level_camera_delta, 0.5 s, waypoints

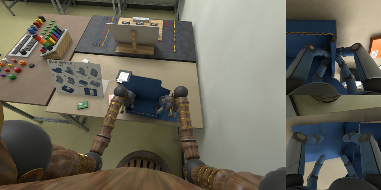R 172 966 427, -20 98 5, -52 -15 84, 86, tips 0 -53 179, 52 0 179, 0 52 179, -52 0 179. L -112 982 506, 10 96 27, -83 23 -51, 10, tips 0 18 172, 15 -2 165, 3 -12 171, -15 3 171. Base. Camera 1020, 0 87 50, 100 0 0

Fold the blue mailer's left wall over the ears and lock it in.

R477500506500500500535t500485499i525501499m500523499r484500500 L500502499499500498490t504497498i478504479m482516490r522479482
